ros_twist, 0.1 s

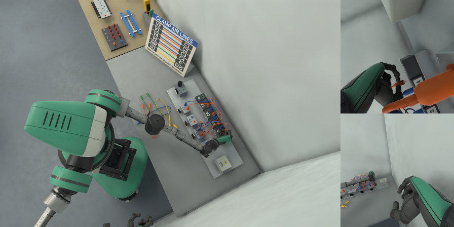R 415 -259 321, 7 70 -71, 98 9 19, 13, tips 17 27 107, 17 67 108, 6 43 74, -10 41 66, -22 39 60. L 745 324 102, -1 95 -30, -100 -1 0, 1, tips 19 -35 107, 24 -56 110, 7 -45 63, -10 -44 56, -22 -42 51. Base. Camera 511 -168 1425, -9 35 -93, 96 26 0

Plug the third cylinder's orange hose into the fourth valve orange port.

right_twist: {linear: {x: 0.000, y: 0.000, z: 0.000}, angular: {x: 0.00, y: 0.00, z: 0.00}}
right_gripper: {position: 0.013}
right_thumb: {thumb_x: 0.000, thumb_y: 0.000, thumb_z: 0.000}
right_index: {index_x: 0.000, index_y: 0.000, index_z: 0.000}
right_middle: {middle_x: 0.000, middle_y: 0.000, middle_z: 0.000}
right_ring: {ring_x: 0.000, ring_y: 0.000, ring_z: 0.000}
right_little: {little_x: 0.000, little_y: 0.000, little_z: 0.000}
left_twist: {linear: {x: -0.010, y: 0.000, z: -0.007}, angular: {x: 0.04, y: 0.09, z: 0.00}}
left_gripper: {position: 0.000}
left_thumb: {thumb_x: 0.000, thumb_y: 0.000, thumb_z: 0.000}
left_index: {index_x: 0.012, index_y: 0.008, index_z: -0.013}
left_middle: {middle_x: 0.000, middle_y: 0.000, middle_z: 0.000}
left_ring: {ring_x: 0.000, ring_y: 0.000, ring_z: 0.000}
left_little: {little_x: 0.000, little_y: 0.000, little_z: 0.000}
cmd_vel: {linear: {x: 0.000, y: 0.000}, angular: {z: 0.00}}
